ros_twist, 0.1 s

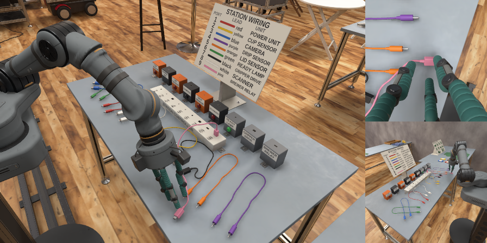R 417 -368 66, 11 -34 -94, -51 -83 24, 38. Base. Camera 178 -742 694, 45 64 -62, 82 -57 0

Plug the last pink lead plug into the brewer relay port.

twist: {linear: {x: 0.019, y: -0.039, z: -0.100}, angular: {x: -0.32, y: -0.24, z: -0.13}}
gripper: {position: 0.038}
cmd_vel: {linear: {x: 0.000, y: 0.000}, angular: {z: 0.00}}
